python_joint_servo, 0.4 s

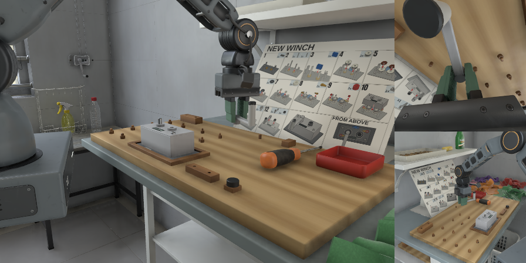R joints -6 36 91 0 53 -80, 564 51 84, 1 0 -100, -100 8 -1, 18. Torso joints 449. Camera 234 -589 219, 33 92 -24, 94 -34 0
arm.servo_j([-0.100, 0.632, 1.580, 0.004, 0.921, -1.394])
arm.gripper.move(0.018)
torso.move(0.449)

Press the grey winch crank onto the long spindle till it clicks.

arm.servo_j([-0.130, 0.347, 1.965, 0.004, 0.835, -0.760])
arm.gripper.move(0.001)
